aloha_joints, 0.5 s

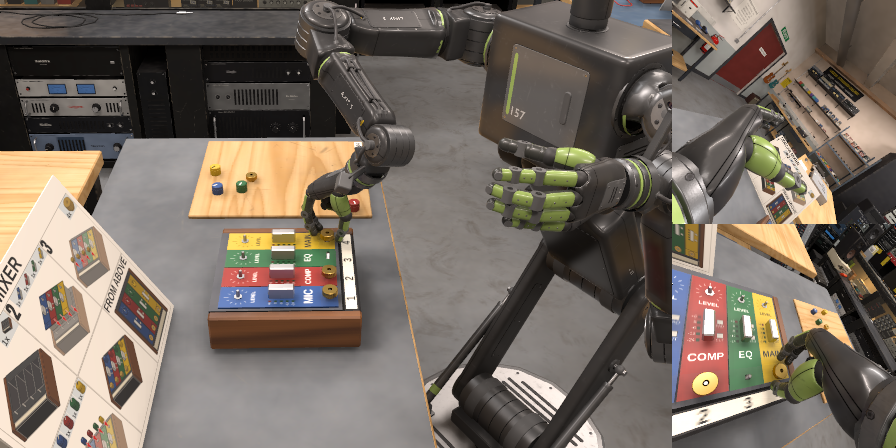R joints 97 21 -111 106 74 -103 152, 448 -133 94, 0 0 -100, 39 -92 0, 32, tips 15 23 125, 24 70 126, 6 70 125, -10 41 63, -21 40 57. L joints 22 28 19 138 43 -62 92, 469 256 419, 63 -77 9, -76 -64 -13, 96, tips 15 12 123, 21 -106 124, 4 -106 125, -13 -107 122, -28 -104 102. Torso joints 455. Base. Camera 1007 710 782, -47 -69 -55, -83 56 2
[0.379, 0.485, 0.334, 2.407, 0.750, -1.075, 1.604, 1.00, 0.015, 0.012, 0.123, 0.021, -0.106, 0.124, 0.004, -0.106, 0.125, -0.013, -0.107, 0.122, -0.028, -0.104, 0.102, 1.701, 0.370, -1.934, 1.857, 1.294, -1.803, 2.646, 0.34, 0.015, 0.023, 0.125, 0.024, 0.070, 0.126, 0.006, 0.070, 0.125, -0.010, 0.041, 0.063, -0.021, 0.040, 0.057, 0.455, 0.000, 0.000, 0.000]

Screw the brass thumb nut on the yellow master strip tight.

[0.382, 0.486, 0.333, 2.406, 0.750, -1.076, 1.605, 1.00, 0.015, 0.012, 0.123, 0.021, -0.106, 0.124, 0.004, -0.106, 0.125, -0.013, -0.107, 0.122, -0.028, -0.104, 0.102, 1.816, 0.616, -2.078, 2.159, 0.897, -1.346, 1.979, 0.34, 0.015, 0.023, 0.125, 0.024, 0.070, 0.126, 0.006, 0.070, 0.125, -0.010, 0.040, 0.066, -0.021, 0.040, 0.059, 0.455, 0.000, 0.000, 0.000]
